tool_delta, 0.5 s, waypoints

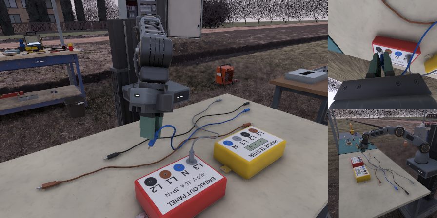R -38 239 403, -9 93 -35, 66 32 68, 11. Base. Camera 1231, -1 40 91, 100 3 0

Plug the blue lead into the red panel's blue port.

R460533513491480537489 B500500500
